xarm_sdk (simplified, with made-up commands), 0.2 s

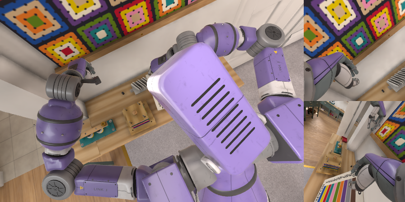R 456 39 267, 1 5 -100, 40 92 5, 25, tips 15 28 124, 23 68 126, 6 68 125, -10 40 65. L 528 297 399, 17 0 -98, -98 9 -17, 11, tips 14 -34 124, 23 -60 125, 7 -60 125, -10 -40 66. Base. Camera 108 123 926, 37 0 -93, -40 -90 -16
right.set_servo_cartesian([455.7, 38.8, 267.0, 177.0, -0.7, 156.5])
right.set_gripper_position(220)
right.move_thumb(15.2, 28.0, 124.0)
right.move_index(23.3, 68.1, 125.7)
right.move_middle(6.2, 67.7, 124.9)
right.move_ring(-9.7, 39.9, 65.0)
left.set_servo_cartesian([528.1, 296.7, 399.1, -170.1, 0.8, -95.2])
left.set_gripper_position(101)
left.move_thumb(14.4, -33.7, 124.0)
left.move_index(23.3, -60.2, 125.0)
left.move_middle(6.8, -60.2, 125.5)
left.move_ring(-9.7, -40.1, 65.8)
base.move(0.0, 0.0, 0.0)

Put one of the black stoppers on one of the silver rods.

right.set_servo_cartesian([473.7, -11.1, 281.0, 177.0, -0.7, 150.5])
right.set_gripper_position(245)
right.move_thumb(15.2, 25.5, 124.5)
right.move_index(23.2, 68.1, 125.9)
right.move_middle(6.2, 68.8, 125.2)
right.move_ring(-9.8, 39.8, 65.8)
left.set_servo_cartesian([528.2, 296.7, 399.3, -170.1, 0.9, -95.2])
left.set_gripper_position(98)
left.move_thumb(14.5, -33.6, 124.0)
left.move_index(23.3, -60.1, 125.0)
left.move_middle(6.7, -59.3, 125.4)
left.move_ring(-9.8, -40.8, 65.1)
base.move(0.0, -0.1, 0.0)
